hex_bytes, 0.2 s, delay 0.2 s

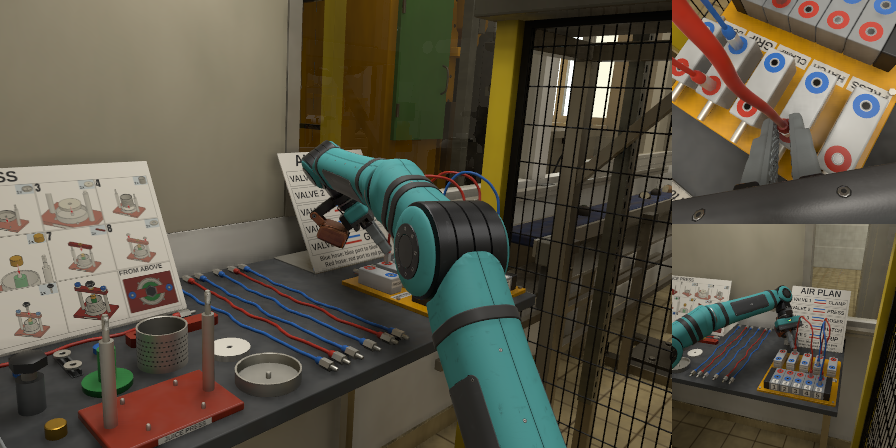R 122 317 1180, 62 78 -4, -9 3 -100, 12. Base. Camera 402, 1 22 97, 100 -4 0

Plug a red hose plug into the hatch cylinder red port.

7D47F6824800800800FFF800800800
